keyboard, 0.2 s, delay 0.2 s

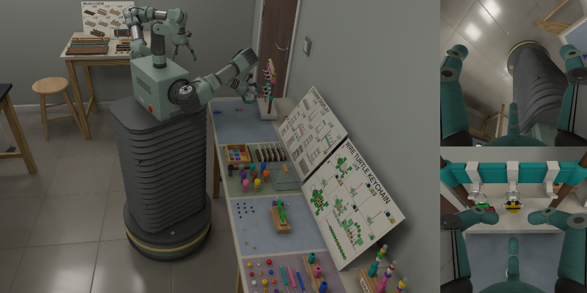R 250 980 1767, 87 50 1, -24 43 -87, 48, tips 0 -33 133, 28 16 133, -28 16 133. L -207 832 1945, 0 100 0, 100 0 -6, 142, tips 0 82 146, 71 -41 147, -71 -41 147. Base. Camera 1867, 2 61 80, 100 -3 0

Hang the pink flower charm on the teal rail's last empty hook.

R> a18 r9 k2 q2 j7
